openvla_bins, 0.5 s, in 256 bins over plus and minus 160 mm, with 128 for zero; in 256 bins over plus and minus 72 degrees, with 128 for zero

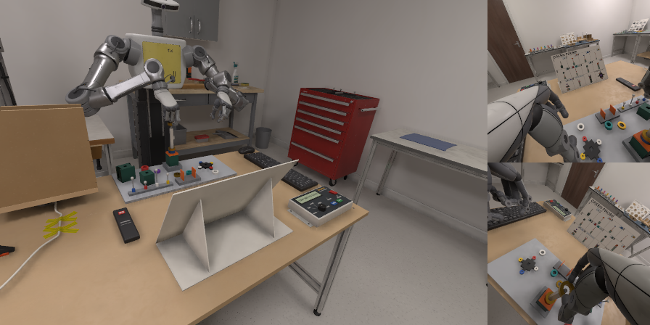R -330 -178 1077, -18 81 56, 70 51 -50, 14, tips 16 30 122, 18 70 123, 7 49 67, -11 47 60. L -139 -208 1173, -42 90 14, -60 -38 70, 22, tips 15 -24 122, 17 -77 123, 7 -47 80, -11 -43 71. Base. Camera 557, 10 -90 -42

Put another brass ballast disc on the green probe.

126 146 137 129 130 127 0 127 128 127 128 128 128 128 128 128 128 128 128 128 128 128 128 128 128 55 128 128 128 128 128 128 128 128 128 128 128 128 128 128 128
